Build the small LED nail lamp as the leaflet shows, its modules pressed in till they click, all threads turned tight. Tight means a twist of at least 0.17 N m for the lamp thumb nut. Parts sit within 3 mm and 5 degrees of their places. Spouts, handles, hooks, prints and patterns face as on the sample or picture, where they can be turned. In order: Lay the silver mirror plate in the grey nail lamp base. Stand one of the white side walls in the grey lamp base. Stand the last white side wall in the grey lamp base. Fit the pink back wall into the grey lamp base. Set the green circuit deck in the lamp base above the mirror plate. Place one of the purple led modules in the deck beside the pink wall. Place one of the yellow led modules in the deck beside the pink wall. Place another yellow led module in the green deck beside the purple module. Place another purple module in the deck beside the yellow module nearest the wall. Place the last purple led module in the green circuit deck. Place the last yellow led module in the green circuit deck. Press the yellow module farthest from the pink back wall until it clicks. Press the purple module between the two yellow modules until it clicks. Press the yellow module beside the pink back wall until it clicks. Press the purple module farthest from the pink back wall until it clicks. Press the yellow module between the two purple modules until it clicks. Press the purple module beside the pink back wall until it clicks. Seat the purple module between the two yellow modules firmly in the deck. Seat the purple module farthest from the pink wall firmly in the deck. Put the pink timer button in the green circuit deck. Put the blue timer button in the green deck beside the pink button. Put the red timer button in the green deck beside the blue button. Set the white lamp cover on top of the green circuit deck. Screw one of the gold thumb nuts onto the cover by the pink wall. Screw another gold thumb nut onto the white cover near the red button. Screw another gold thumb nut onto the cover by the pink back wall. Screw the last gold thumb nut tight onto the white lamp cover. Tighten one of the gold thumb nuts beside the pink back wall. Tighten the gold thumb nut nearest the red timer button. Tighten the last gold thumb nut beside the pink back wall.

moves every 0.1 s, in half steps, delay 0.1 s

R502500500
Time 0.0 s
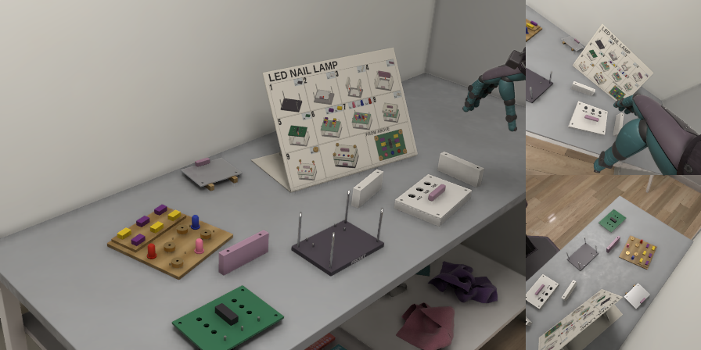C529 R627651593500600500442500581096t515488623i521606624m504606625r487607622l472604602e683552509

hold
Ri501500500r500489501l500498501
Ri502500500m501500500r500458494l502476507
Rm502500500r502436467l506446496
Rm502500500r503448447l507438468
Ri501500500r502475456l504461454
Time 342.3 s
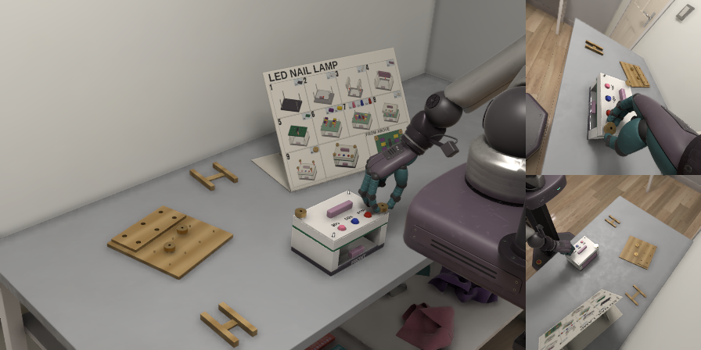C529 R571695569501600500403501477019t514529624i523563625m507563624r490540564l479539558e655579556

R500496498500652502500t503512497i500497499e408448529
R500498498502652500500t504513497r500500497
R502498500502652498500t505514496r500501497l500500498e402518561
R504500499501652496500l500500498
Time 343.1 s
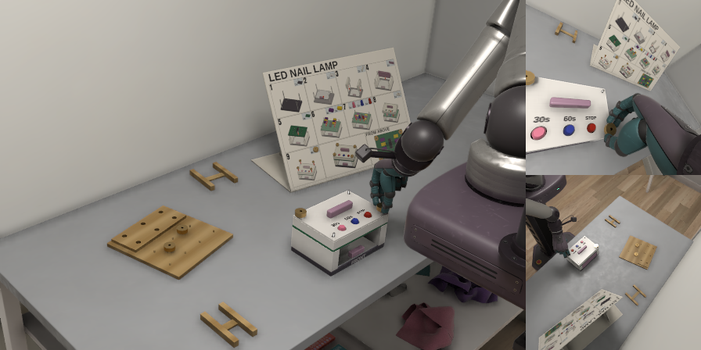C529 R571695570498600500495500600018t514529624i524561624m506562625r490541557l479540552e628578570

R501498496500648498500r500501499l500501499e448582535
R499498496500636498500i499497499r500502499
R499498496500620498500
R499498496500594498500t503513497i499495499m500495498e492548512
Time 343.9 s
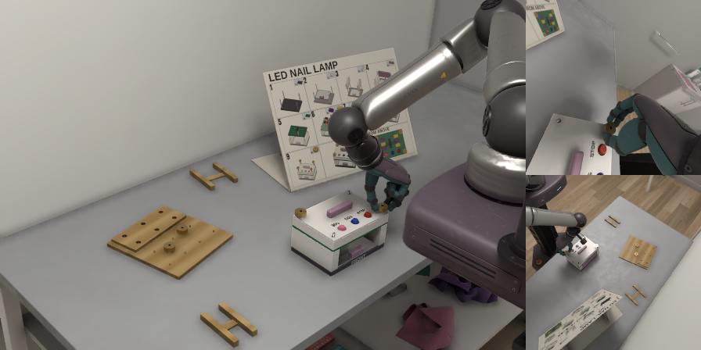C529 R571694569500600500593500538017t515530624i523563625m506562625r490543556l478542550e617597578

hold
Rt501508498
R500500498
R500498498t501504499i499498499m500498499
R501494496t501500500i499500500m500499500
R501492496500474500500t500498500i500502500m500502500
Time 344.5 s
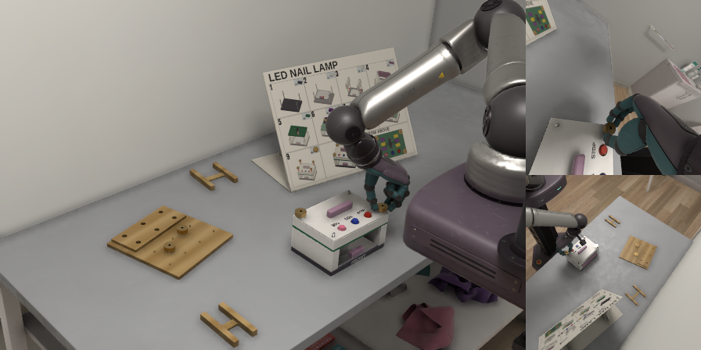C529 R571694569500600501595500531018t515530624i524563625m506563625r490543556l478542550e617597578

R502492498500430500500t500497500i500503500m500504500e503468493
R502494498500390500500m500503500e514448489
R502496500500364500500
R504498497500354500500i500501500m500502500r500499502l500499501e539426472
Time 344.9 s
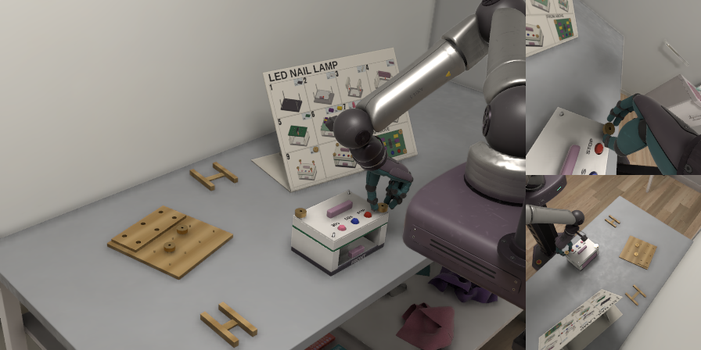C529 R571694569500600500582500557024t516527624i523566625m506566625r490543556l478542550e618593577

R501498496500350498500i500501500r500498506l501498505
R501498496500350500500r500498504l500498504e572416453
R501496496500350500500e586416440
R501498496500350500500i500501500r500500502l501498503
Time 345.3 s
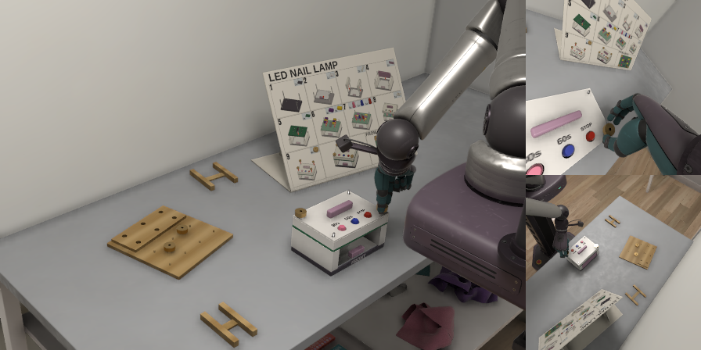C529 R571694570500600500515500599026t516526624i523567625m506568625r490541560l478540554e625580572

R503498495502350500500t499500500l501499503e594434428
R503498495502348500500r500500502
R507498494500348500500r500500502
R509500496500348500500l500501501
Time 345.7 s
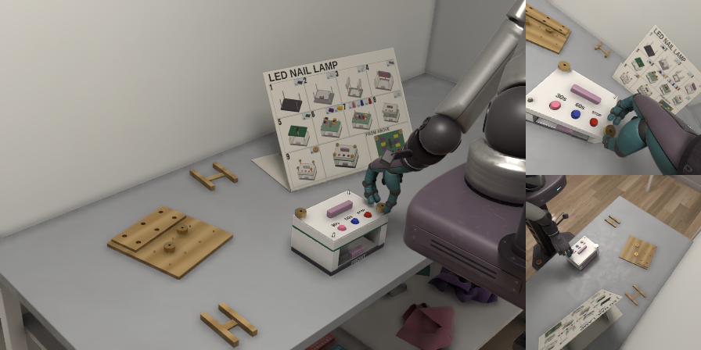C529 R570693569500600500437500578027t516525624i523568625m506568625r490541562l479538557e638569562

R512500500500350498500r500500502e600558468
R513502504502350498500e580584490
R509500506502350500500r500499501l500500501e546588513
R507502505500376500500i500497500m501495500r500499502l500500502e515580525
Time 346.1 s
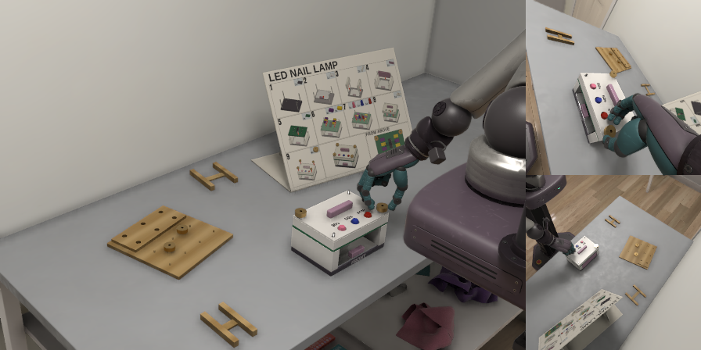C529 R571694568501600500400501504027t515525624i523568625m506568625r490541564l479539558e653574556

R503504505498420500500
R501506504i500497500m500495500
Ri500497500m499500500
R500502498500522500500i500497500m500501500
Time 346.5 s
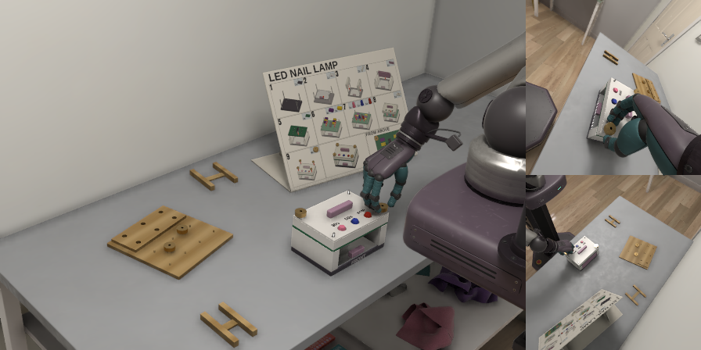C529 R572694569500600501412501453024t515526624i523565625m507564625r490540566l478539560e654584559

R501500496500568500500t500502499i500501500m500498499
R501498496500612500500t501507499i500499500m500496499r500500499l500500498
R499498496500636502500t501511498i499497499m500493498r500500497l501500497
R500496498500648502500t501512497i499495498
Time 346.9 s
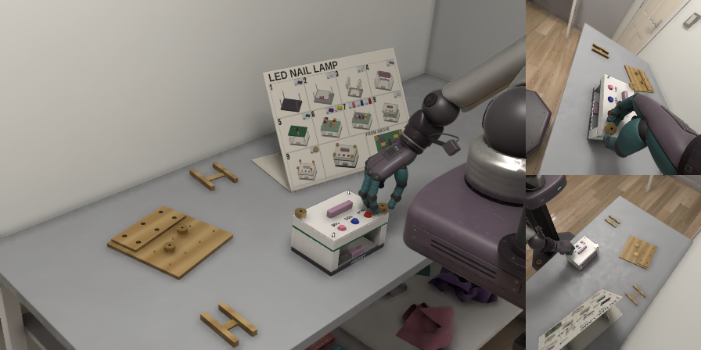C529 R571695569501600500405501468022t515527624i523564625m506564625r490540566l478539560e655581557

R500496498500650502500m500494498r500500497l501501497e413432522
R500496500502652502500t502513497m500493498r500500497
R502498500502652500500i500498500l500500498e399498555
R504498499502652498500r500500497l500500498e401530565
